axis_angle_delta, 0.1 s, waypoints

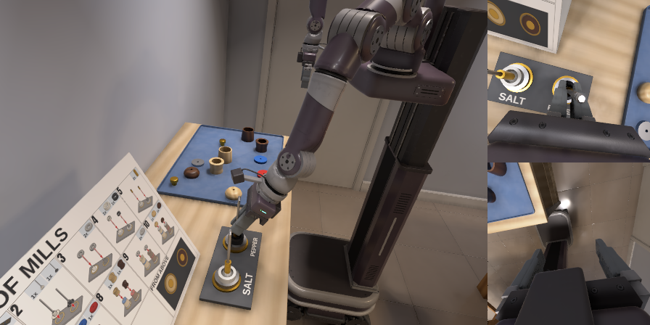R 265 -211 1064, 0 0 -100, 0 -100 0, 94. L 410 557 913, 50 5 -87, 9 -100 0, 12. Base. Camera 347 1103 1431, 9 -85 -52, -98 -16 8

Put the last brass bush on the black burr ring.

right position: 0.0 0.0 0.0; rotation: -0.96 -0.24 -0.16 0.3
left position: 0.0 0.0 0.0; rotation: -0.87 0.50 0.04 0.1; gripper: 2.3
base: 0.0 0.0 0.0
